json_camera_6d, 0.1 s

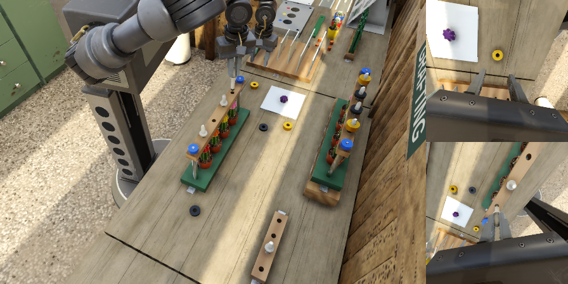R 66 -222 934, 0 62 78, -95 25 -20, 11. L 187 -329 1195, 0 62 78, -86 -40 32, 48. Camera 847, 0 -63 -78
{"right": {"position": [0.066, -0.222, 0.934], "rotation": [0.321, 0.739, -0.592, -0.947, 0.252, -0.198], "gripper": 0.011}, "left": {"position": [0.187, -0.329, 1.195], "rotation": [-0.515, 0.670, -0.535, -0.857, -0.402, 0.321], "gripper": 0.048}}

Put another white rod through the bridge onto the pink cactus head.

{"right": {"position": [0.067, -0.220, 0.938], "rotation": [0.321, 0.739, -0.592, -0.947, 0.253, -0.198], "gripper": 0.000}, "left": {"position": [0.187, -0.329, 1.195], "rotation": [-0.515, 0.670, -0.535, -0.857, -0.402, 0.321], "gripper": 0.048}}
